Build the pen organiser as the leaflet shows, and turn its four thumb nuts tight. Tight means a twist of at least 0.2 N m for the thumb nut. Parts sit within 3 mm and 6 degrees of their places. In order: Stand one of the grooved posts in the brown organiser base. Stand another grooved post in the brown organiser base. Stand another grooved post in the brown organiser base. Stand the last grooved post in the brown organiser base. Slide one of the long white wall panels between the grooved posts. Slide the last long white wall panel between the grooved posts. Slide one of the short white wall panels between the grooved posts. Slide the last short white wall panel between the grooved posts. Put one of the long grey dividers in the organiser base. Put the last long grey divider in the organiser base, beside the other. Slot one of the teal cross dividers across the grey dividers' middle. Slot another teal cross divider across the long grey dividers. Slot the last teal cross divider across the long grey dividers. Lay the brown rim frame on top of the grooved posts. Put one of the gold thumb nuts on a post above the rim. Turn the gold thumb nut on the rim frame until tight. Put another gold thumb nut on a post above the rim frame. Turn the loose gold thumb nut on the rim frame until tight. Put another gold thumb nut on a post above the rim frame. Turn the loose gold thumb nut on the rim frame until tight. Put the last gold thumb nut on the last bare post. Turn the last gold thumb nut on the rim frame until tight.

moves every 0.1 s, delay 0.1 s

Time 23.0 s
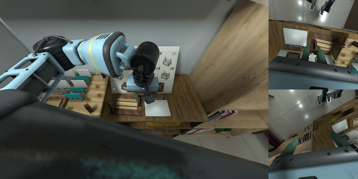C553 R589546266499600499403499526110e627496199 L506591308500600500400500508022e431545326 E515553

hold
hold
hold
L500505500
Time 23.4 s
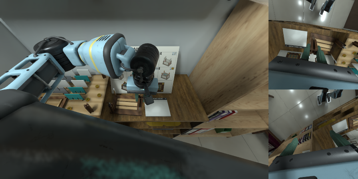C553 R589546266499600499403499526110e627496199 L506592308500600501400500509022e431545326 E515553

L500511500
L500518500
L499524500
L499530500
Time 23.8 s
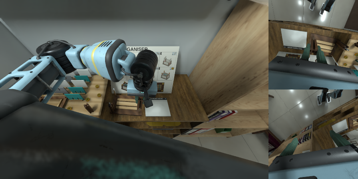C553 R589546266499600499403499526110e627496199 L506598308500600501400500509022e431548326 E515553

L500533500
L500531500
L500527499
L500519500
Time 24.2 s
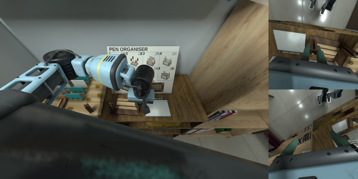C553 R589546266499600499403499526110e627496199 L506611309500600500400500509022e430555325 E515553

L500512500
hold
hold
hold
